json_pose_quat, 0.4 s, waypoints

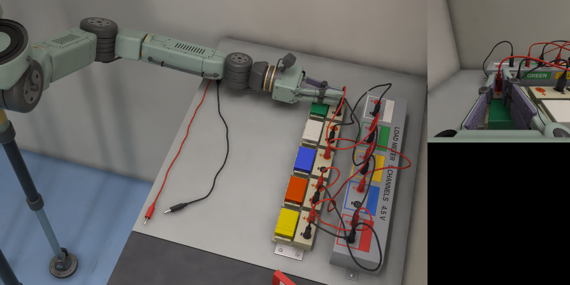R 930 125 53, 95 -32 -4, -32 -95 0, 12. Base. Camera 621 -873 1084, 1 64 -77, 100 -2 -1
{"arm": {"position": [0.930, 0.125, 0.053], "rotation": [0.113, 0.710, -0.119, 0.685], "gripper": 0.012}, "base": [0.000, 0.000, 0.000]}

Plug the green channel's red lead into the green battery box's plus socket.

{"arm": {"position": [0.932, 0.124, 0.051], "rotation": [0.108, 0.727, -0.115, 0.668], "gripper": 0.006}}
